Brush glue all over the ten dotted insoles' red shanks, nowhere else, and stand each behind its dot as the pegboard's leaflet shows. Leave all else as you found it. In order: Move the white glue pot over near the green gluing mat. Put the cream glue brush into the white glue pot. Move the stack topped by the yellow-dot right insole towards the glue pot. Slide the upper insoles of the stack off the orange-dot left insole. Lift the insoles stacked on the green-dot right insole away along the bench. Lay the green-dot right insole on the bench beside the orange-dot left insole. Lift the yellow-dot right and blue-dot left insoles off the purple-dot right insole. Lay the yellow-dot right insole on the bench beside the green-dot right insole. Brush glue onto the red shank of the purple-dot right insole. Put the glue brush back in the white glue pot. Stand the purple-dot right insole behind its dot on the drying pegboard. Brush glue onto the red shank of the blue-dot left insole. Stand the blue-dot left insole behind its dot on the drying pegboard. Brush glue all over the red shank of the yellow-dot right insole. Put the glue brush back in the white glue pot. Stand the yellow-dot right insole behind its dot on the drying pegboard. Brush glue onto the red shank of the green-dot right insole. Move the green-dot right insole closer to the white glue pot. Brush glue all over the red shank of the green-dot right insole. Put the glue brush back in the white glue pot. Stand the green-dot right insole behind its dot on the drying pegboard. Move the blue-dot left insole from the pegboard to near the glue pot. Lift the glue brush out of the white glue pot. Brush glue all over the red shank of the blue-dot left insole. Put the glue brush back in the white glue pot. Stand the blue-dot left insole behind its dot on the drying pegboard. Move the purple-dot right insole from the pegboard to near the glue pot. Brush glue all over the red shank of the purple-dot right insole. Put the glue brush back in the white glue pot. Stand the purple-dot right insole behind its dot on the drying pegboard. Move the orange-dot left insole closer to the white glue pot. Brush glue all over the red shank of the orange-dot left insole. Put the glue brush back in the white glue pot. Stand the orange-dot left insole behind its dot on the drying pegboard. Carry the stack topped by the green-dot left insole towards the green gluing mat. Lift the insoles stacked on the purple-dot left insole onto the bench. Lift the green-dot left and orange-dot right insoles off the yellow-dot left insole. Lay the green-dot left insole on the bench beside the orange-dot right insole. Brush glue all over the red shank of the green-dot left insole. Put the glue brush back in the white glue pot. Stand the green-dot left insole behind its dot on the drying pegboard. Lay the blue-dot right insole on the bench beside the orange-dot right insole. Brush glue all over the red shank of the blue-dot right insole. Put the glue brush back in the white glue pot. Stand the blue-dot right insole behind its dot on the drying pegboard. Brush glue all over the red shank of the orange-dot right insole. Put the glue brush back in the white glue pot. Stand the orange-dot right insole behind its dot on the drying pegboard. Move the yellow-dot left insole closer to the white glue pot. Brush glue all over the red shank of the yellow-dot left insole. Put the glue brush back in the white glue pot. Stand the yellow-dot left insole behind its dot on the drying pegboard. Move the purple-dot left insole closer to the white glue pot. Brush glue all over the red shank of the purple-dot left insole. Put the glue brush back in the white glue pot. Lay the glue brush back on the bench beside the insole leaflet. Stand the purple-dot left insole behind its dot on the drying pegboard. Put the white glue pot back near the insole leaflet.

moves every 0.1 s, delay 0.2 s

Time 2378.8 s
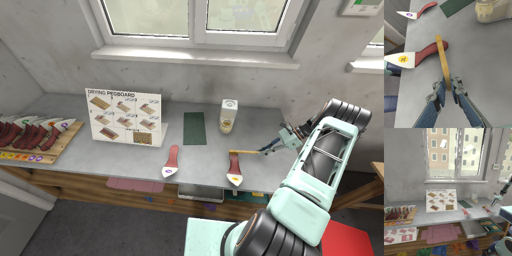C549 R598685366431571491510522597013e601578322 E506549

R501498501503500499500
R497491486503500500500
R495490475502501500500
R494494471501500500500
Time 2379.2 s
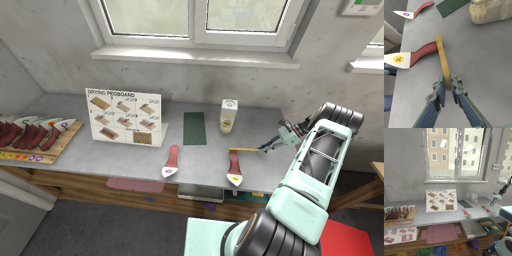C549 R599686369431572491510521597013e600582323 E506549

R496499482
R499503499499499500500
R501505510498499500500
R502505515497500499500
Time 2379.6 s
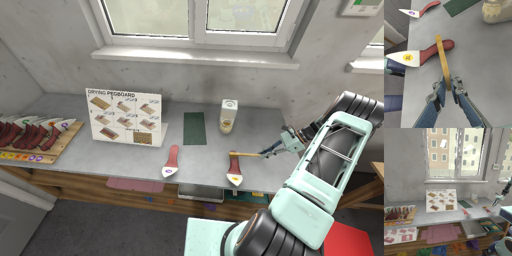C549 R597683360431572494510518598013e601570319 E506549

R503503516
R503503516498500499500
R504504515499500499500
R504504514501500499500
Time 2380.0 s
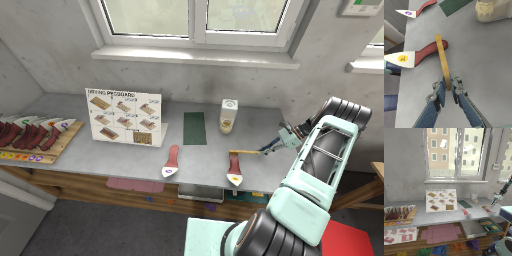C549 R598685366432573491510522597013e600577322 E506549

R502498502503501499500
R497491486503501500500
R495489475503500500500
R494494471
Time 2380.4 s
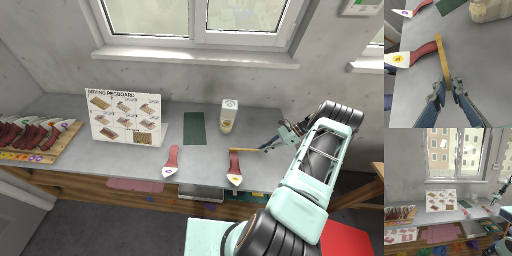C549 R599685368433574492510520597013e599581323 E506549

R496500482
R499503498499499500500
R502505511498499499500
R502504515497500499500
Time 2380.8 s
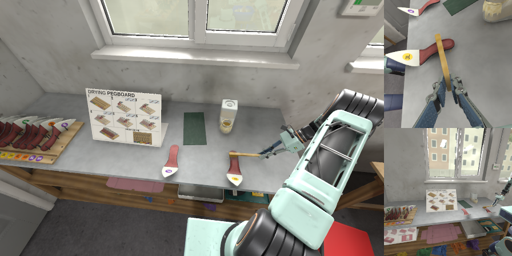C549 R597683359433574494511518598013e600569319 E506549

R502503516497500500500
R503503516498500500500
R504504515500500499500
R504504514
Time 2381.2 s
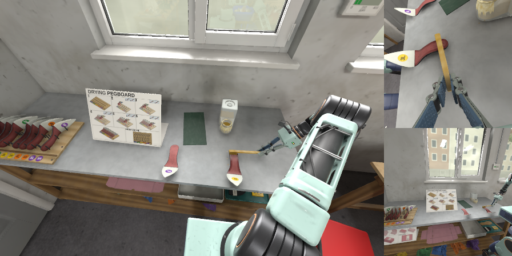C549 R598685366434574489510522597013e599576322 E506549

R501498501503501499500
R498491486
R495489475503500500500
R494494471
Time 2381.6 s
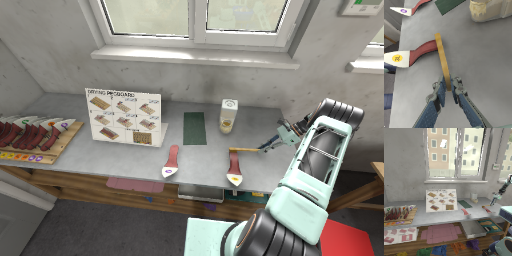C549 R598685368434575491510520597013e599579323 E506549

R496500483
R499503499499499499500
R501505510497499499500
R502504515497500500500
